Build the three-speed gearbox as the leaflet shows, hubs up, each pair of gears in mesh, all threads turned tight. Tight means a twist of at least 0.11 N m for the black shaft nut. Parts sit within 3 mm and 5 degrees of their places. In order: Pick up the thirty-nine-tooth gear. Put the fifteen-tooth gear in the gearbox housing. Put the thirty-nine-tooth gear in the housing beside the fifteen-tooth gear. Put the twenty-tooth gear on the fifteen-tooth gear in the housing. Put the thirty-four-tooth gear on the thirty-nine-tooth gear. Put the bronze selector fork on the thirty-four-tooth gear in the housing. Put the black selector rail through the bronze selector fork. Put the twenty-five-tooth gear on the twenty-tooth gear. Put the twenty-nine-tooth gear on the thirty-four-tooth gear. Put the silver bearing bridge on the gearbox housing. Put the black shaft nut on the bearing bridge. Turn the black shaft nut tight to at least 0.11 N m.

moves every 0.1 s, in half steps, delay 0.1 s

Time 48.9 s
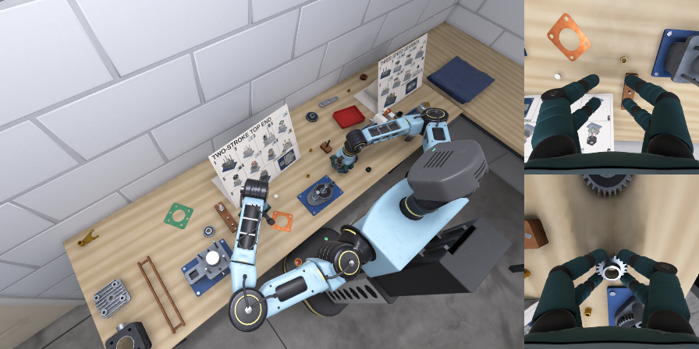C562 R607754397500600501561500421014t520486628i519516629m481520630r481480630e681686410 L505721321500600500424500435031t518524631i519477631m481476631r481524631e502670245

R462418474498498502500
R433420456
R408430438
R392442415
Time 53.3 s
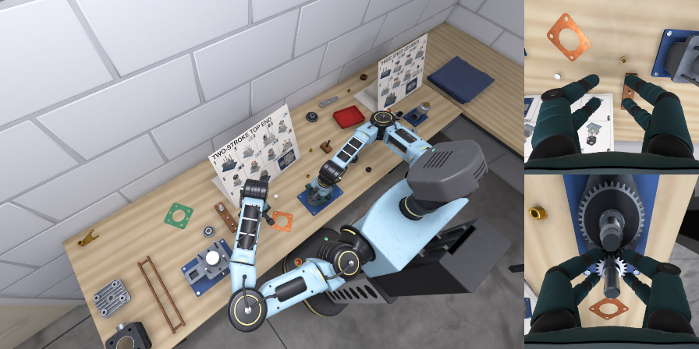C562 R574751355499600499561500421031t520477630i519524630m481527631r481473631e631691407 L505721321500600500424500435031t518524631i519477631m481476631r481524631e502670245

Rt499495501i500505500m500502500r500498500
Ri500502500r500501500
hold
R504492500
R504482500
R502464500t500487500i500513500m500512500r500488500
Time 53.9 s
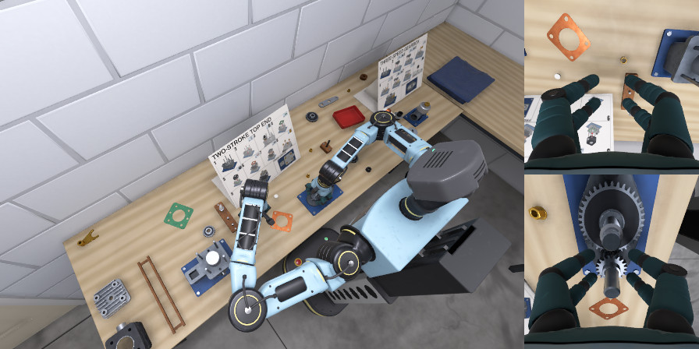C562 R574751355499600499561500421041t519472631i519529631m481529631r481471631e631690407 L505721321500600500424500435031t518524631i519477631m481476631r481524631e502670245

R502446500502500498500t500482500i500517500m500517500r500483500
R502428506502504498500
R507416514502512498500i500509500
R512416535502522500500m500504500
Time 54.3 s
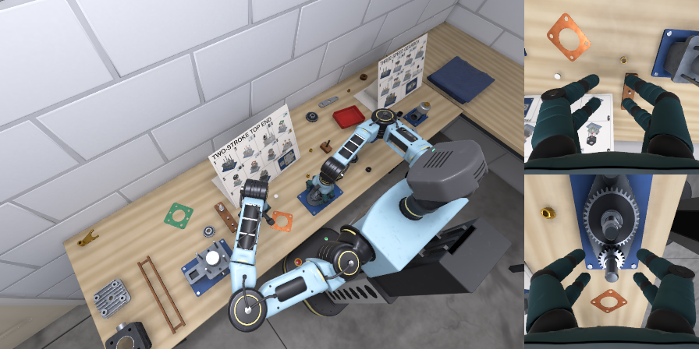C562 R574742356500600499561500420072t519455631i519543631m481543631r481457631e630686408 L505721321500600500424500435031t518524631i519477631m481476631r481524631e502670245

R518428561500528500500
R526448597500534500500
R532470626500540498500
R538488650500546500500
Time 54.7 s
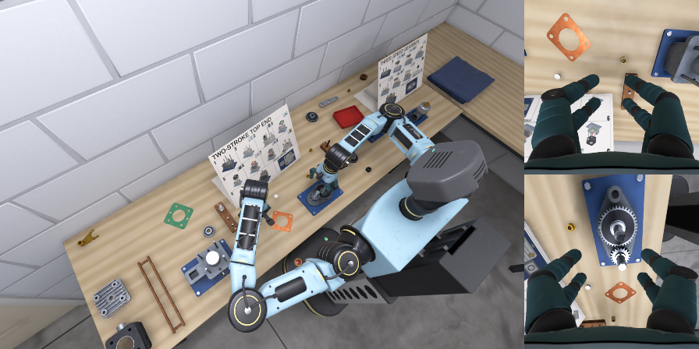C562 R576731366499600500547500412075t519454631i519545631m481546631r481455631e640681412 L505721321500600500424500435031t518524631i519477631m481476631r481524631e502670245

R540500662500550500500
R543506668502550500500
R545510669502550498500
R545510669502550498500
